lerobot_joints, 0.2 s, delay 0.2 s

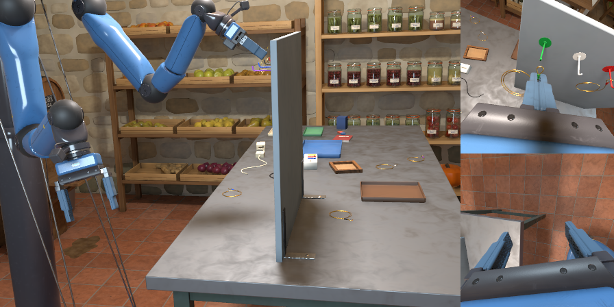R joints 42 1 115 3 -95 -146, 403 -491 983, 29 -20 -94, -93 -28 -23, 94. L joints -14 35 111 -13 -96 -162, 686 119 1279, 78 4 -63, 15 -98 12, 4. Torso joints 785. Base. Camera 1017 -1584 1394, -24 94 -24, 97 24 -5
{"right_j1.pos": 41.8, "right_j2.pos": 1.2, "right_j3.pos": 114.5, "right_j4.pos": 2.6, "right_j5.pos": -95.5, "right_j6.pos": -146.0, "right_grip.pos": 100, "left_j1.pos": -13.7, "left_j2.pos": 35.2, "left_j3.pos": 111.3, "left_j4.pos": -13.2, "left_j5.pos": -96.4, "left_j6.pos": -161.8, "left_grip.pos": 4, "t1.pos": 785.3, "forward.pos": 0.0, "left.pos": 0.0, "turn_left.pos": 0.0}

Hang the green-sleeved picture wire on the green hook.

{"right_j1.pos": 41.8, "right_j2.pos": 1.2, "right_j3.pos": 114.6, "right_j4.pos": 2.6, "right_j5.pos": -95.5, "right_j6.pos": -146.0, "right_grip.pos": 100, "left_j1.pos": -13.5, "left_j2.pos": 37.3, "left_j3.pos": 105.1, "left_j4.pos": -14.3, "left_j5.pos": -93.3, "left_j6.pos": -162.1, "left_grip.pos": 0, "t1.pos": 785.3, "forward.pos": -0.2, "left.pos": -0.1, "turn_left.pos": 0.0}
